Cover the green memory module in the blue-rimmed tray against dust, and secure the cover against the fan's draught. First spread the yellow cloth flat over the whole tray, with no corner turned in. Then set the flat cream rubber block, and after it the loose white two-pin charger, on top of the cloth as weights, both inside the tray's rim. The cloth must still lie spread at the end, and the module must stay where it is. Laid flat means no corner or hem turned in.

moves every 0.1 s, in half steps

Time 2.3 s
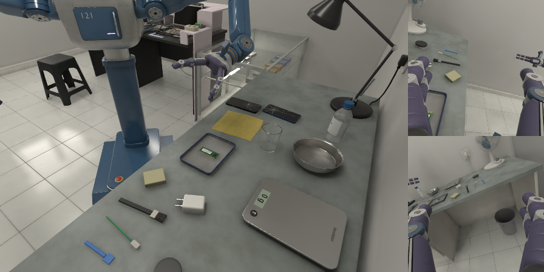C538 R339596387583510446446537424126t500425646i512574647m488574647e273523468 L493574411433516427427466559126t500575645i512426647m488426647e524518524

R492494507 L504494516
R483498507503502501500 L510500520504500499500
R490496506 L506504519503504492500
L498516522501512480500
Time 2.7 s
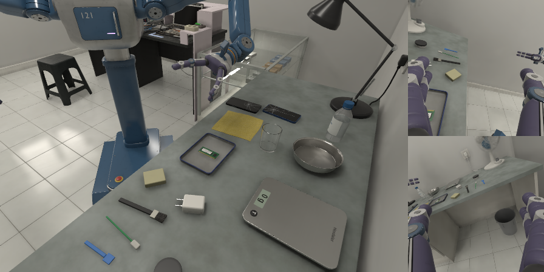C538 R338596387583511445445537425126t500425646i512574647m488574647e274523468 L494576412432519429427469561126t500575645i512426647m488426647e524518524

L497532525501520465500
L498546533499530451500
L504556542499538440500
L515568548498546432500
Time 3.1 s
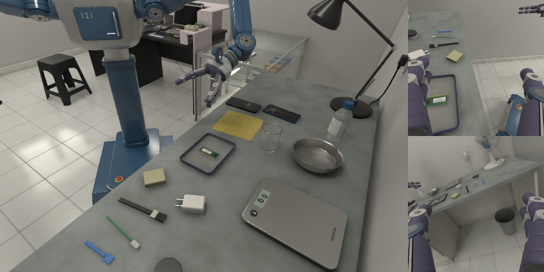C538 R338596387583511445445537425126t500425646i512574647m488574647e274523468 L493588417429545445437496578126t500575645i512426647m488426647e522514519

L530572548500552426500
L548572550501558422500
L563568548503562421500
L576556545506562424500
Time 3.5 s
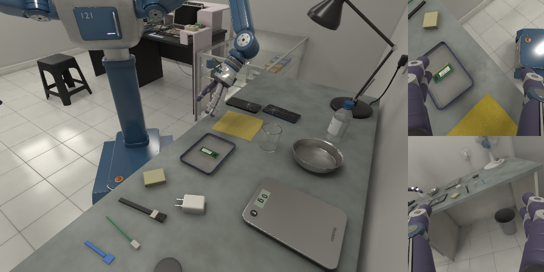C538 R338596387583511445445537425126t500425646i512574647m488574647e274523468 L504605426447580473482520596126t500575645i512426647m488426647e517509510

L589542539509564425500
L590526530510560433500
L586514521508556441500
L575504515509548449500
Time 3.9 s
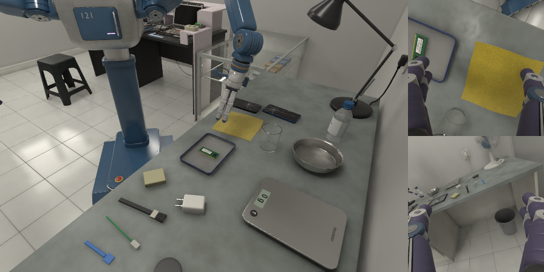C538 R338596387583511445445537425126t500425646i512574647m488574647e274523468 L523611430481598494532512594126t500575645i512426647m488426647e512506501

L563496511510538459500
L546492507506526472500
L529492508503514481500
hold
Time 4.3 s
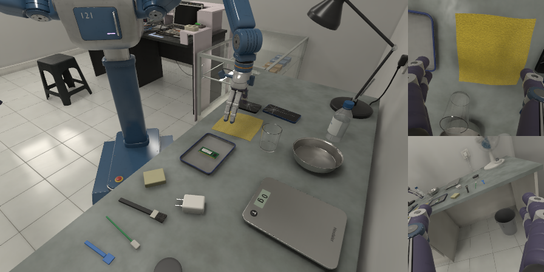C538 R338596387583511445445537425126t500425646i512574647m488574647e274523468 L532611430498600499549502587126t500575645i512426647m488426647e509504497

L502496510501500497500
hold
hold
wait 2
L501494513
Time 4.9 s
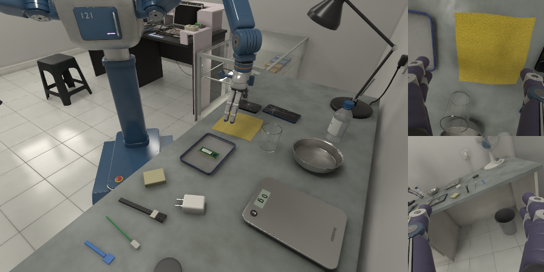C538 R338596387583511445445537425126t500425646i512574647m488574647e274523468 L532611430499600499549501587126t500575645i512426647m488426647e508504497

hold
hold
hold
L500504511t500488500i500512500m500512500
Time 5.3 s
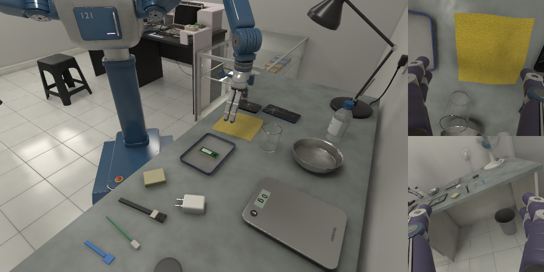C538 R338596387583511445445537425126t500425646i512574647m488574647e274523468 L532611430499600499549501587126t500575646i512426647m488426647e509504497

L500510511
L501518508t500489500i500511500m500511500
L503524507t500493499i500510499m500510499
L501528508t500494500i500511500m500511500
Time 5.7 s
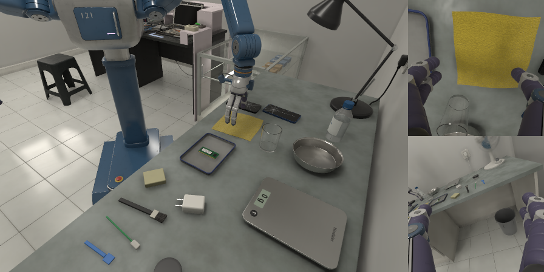C538 R338596387583511445445537425126t500425646i512574647m488574647e274523468 L532616430499600499549501587100t500560646i512443647m488443647e508506495

L500528511t500494500i500511500m500511500
L500526511t500494500i500512500m500512500
L501524508t500493500i500512500m500512500
L501522508t500492500i500512500m500512500
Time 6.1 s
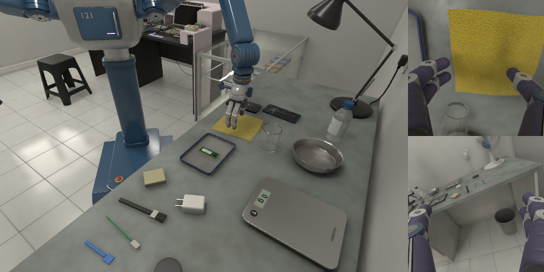C538 R338596387583511445445537425126t500425646i512574647m488574647e274523468 L532621430499600499549501587082t500554646i512455647m488455647e508509492

L501520508t500491500i500512500m500512500
L502516510t500491500i500510500m500510500
L502516510t500491500i500505500m500505500
L500514511t500491500i500504500m500504500
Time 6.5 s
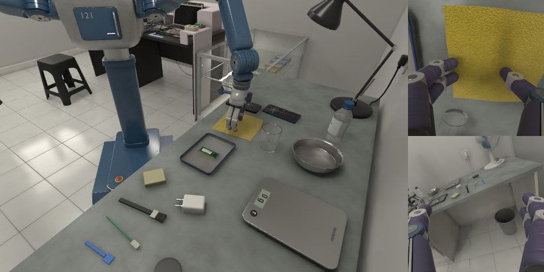C538 R338596387583511445445537425126t500425646i512574647m488574647e274523468 L532626430499600499549501587058t500542646i512467647m488467647e508512490

L499512509t500489500
L501510508t500495499i500507499m500507499
L501508508t500496500i500501500m500501500
L502504510t500493499i500505499m500505499
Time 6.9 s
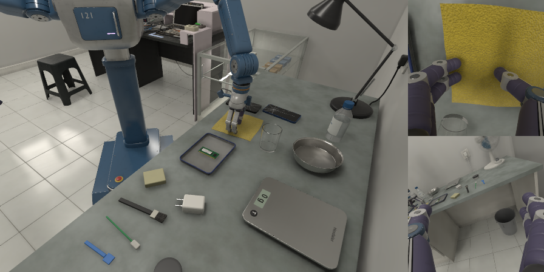C538 R338596387583511445445537425126t500425646i512574647m488574647e274523468 L532629430499600499549501587047t500535645i512471646m488471646e507514488

L502502510t500498500i500498500m500498500
hold
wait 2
Lm500498500
Lt500492500i500509500m500509500
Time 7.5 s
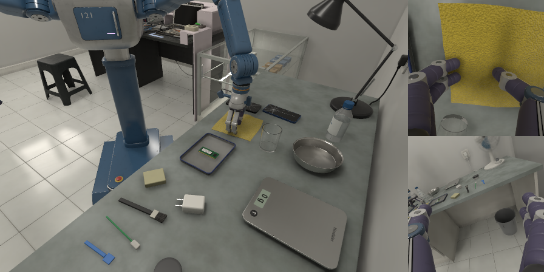C538 R338596387583511445445537425126t500425646i512574647m488574647e274523468 L532629430499600499549501587046t500532645i512470646m488470646e507514488

Lt500488502i500508502m500508502
Lt500488502i500508502m500508502
Lt500486501i500510501m500510501
Lt500484498i500512499m500512499
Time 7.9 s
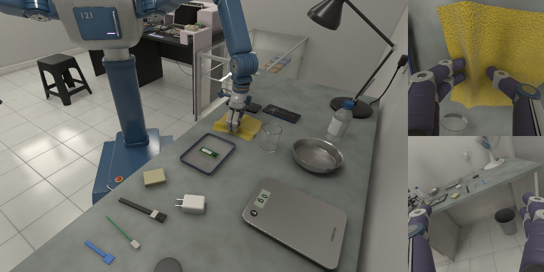C538 R338596387583511445445537425126t500425646i512574647m488574647e274523468 L532629430499600499549501587026t500522647i512478648m488478648e507514488

Lt500486497i500513498m500513498
Li500512498m500512498
Lt500496499i500508498
hold
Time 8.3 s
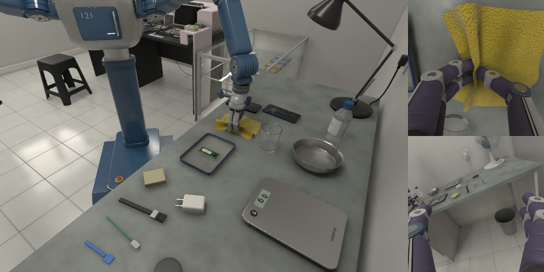C538 R338596387583511445445537425126t500425646i512574647m488574647e274523468 L532629430499600499549501587000t500508645i512492646m488492646e507514488

hold
hold
hold
hold
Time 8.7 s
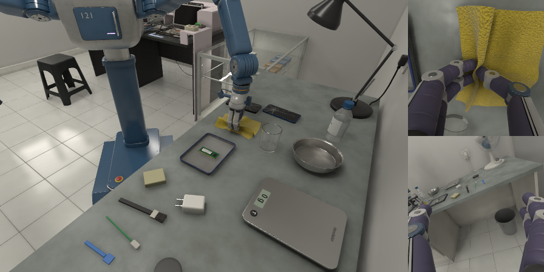C538 R338596387583511445445537425126t500425646i512574647m488574647e274523468 L532629430499600499549501587000t500508645i512493646m488493646e507514488

hold
L500498511
L500496511
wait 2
L502488510
L502480510
L502470510
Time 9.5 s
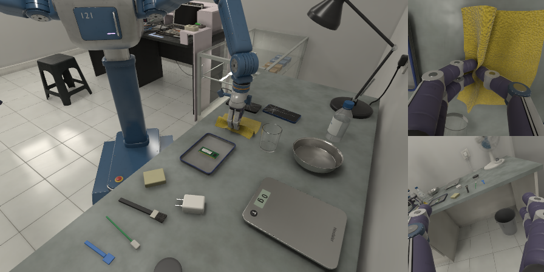C538 R338596387583511445445537425126t500425646i512574647m488574647e274523468 L532628430499600499549501587000t500508645i512493646m488493646e508513489

L500464511
L497458508496502501500
L494458500493504505500
L485468489490506506500
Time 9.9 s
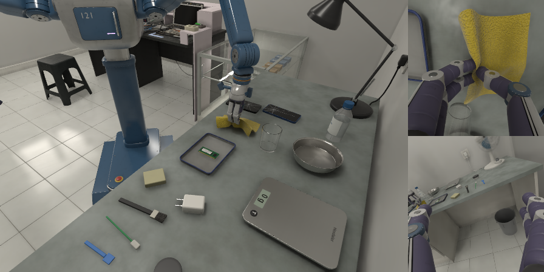C538 R338596387583511445445537425126t500425646i512574647m488574647e274523468 L531621429497600496551505586000t500508645i512493646m488493646e509509493

L473482476488508507500
L465492467487508510500
L463496463487508510500
L463496461490504506500
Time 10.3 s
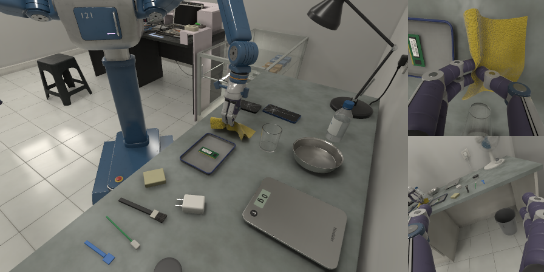C538 R338596387583511445445537425126t500425646i512574647m488574647e274523468 L524619421490599487555516582000t500508645i512493645m488493646e506508491

L463496461494502502500
L461496462
L460496460
L462498459
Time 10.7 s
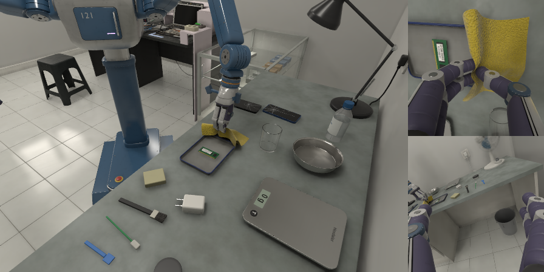C538 R338596387583511445445537425126t500425646i512574647m488574647e274523468 L516618411489598485556518581000t500508645i512493645m488493646e498508482

L464498459
L466498458496500501500
L466498460493500505500
L468496457490498506500
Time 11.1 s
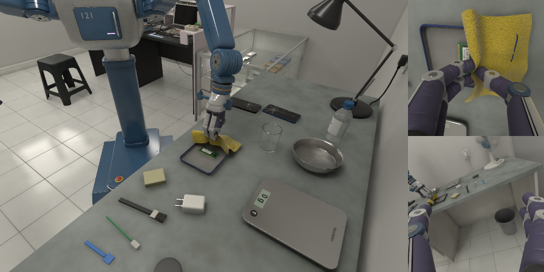C538 R338596387583511445445537425126t500425646i512574647m488574647e274523468 L508619400488598484556520580000t500508645i512493645m488493646e491511474

L468496459490498506500
L472498462490500506500
L473498466491500506500
L481498475493498503500
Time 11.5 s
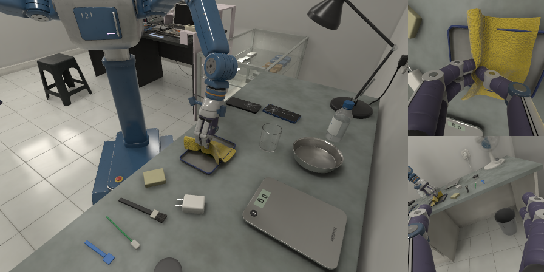C538 R338596387583511445445537425126t500425646i512574647m488574647e274523468 L502619390483596477555528579000t500508645i512493645m488493646e486514470

L487498484494500502500
hold
hold
L500496506498498501500
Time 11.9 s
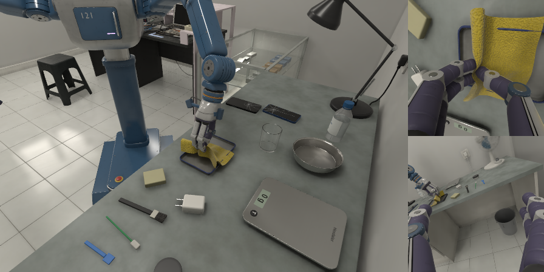C538 R338596387583511445445537425126t500425646i512574647m488574647e274523468 L500619387482595475555530578000t500508645i512493645m488493646e485515469

hold
hold
hold
hold
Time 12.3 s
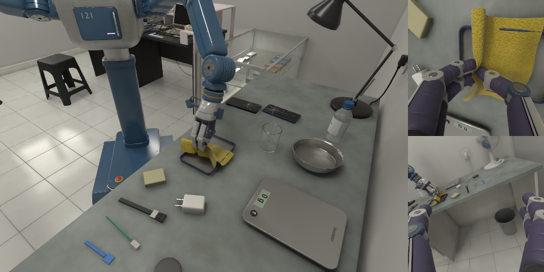C538 R338596387583511445445537425126t500425646i512574647m488574647e274523468 L500619387482595475554531578000t500508645i512493645m488493646e485515469

hold
L501504508
L501512508
L501520508
L503524507501500497500
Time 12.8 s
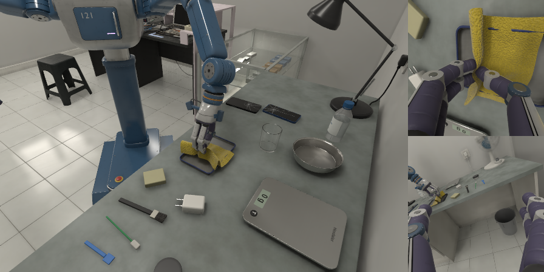C538 R338596387583511445445537425126t500425646i512574647m488574647e274523468 L500621388482595475554531578000t500508645i512493645m488493646e485517468

L504520511504500494500
L507516517508498488500
L504508516513498480500
L500506511518498471500
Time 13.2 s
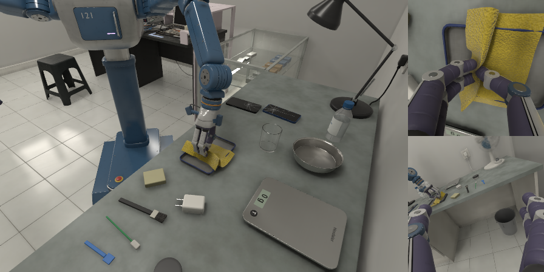C538 R338596387583511445445537425126t500425646i512574647m488574647e274523468 L501626389490598480556522580000t500508645i512493645m488493646e483519466

L496504506521498468500
L495504504523496465500
L495506509523496467500
L493508514523498467500
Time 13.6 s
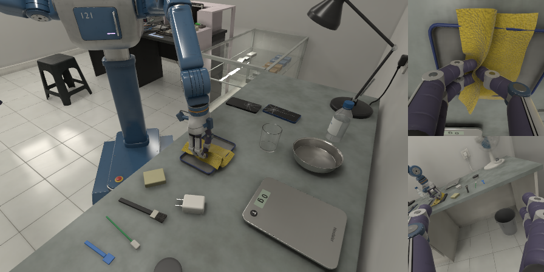C538 R338596387583511445445537425126t500425646i512574647m488574647e274523468 L501627389513599496557495582000t500508645i512493645m488493646e473523461

L492510518521498472500
L490512523519498477500
L493510525513498488500
hold
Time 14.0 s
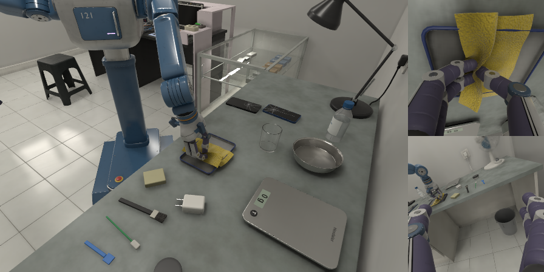C538 R338596387583511445445537425126t500425646i512574647m488574647e274523468 L500628389529595507553478582000t500508645i512494645m488493646e467529458

hold
hold
hold
L495510526
hold
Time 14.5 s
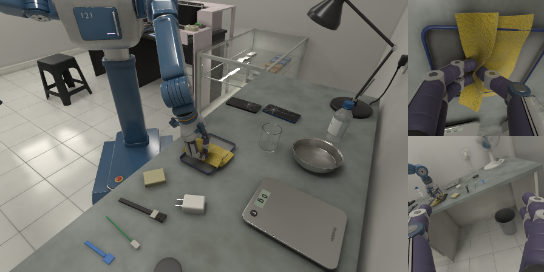C538 R338596387583511445445537425126t500425646i512574647m488574647e274523468 L501628389529595507553478582000t500508645i512494645m488493646e467529457

L496510527
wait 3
Lt500505501i500496502m500497501
Lt500513500
Lt500517503
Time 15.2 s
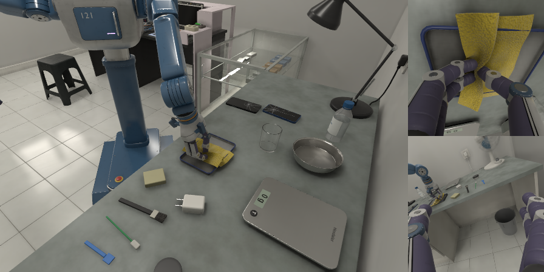C538 R338596387583511445445537425126t500425646i512574647m488574647e274523468 L501628389529595507553478582003t500513645i512494645m488492647e467529458

Lt500518502
Lt500519501m500499500
Lt500518500
Lt500517499
